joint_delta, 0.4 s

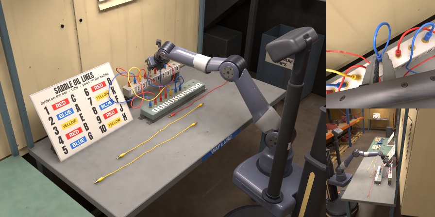R joints -20 48 36 -21 54 30, 772 196 1028, 71 -4 -71, -6 -100 0, 10. Torso joints 368. Base. Camera -729 1206 1937, 68 -49 -54, -59 -81 0

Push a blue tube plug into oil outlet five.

R502502520501483506490 B500500500
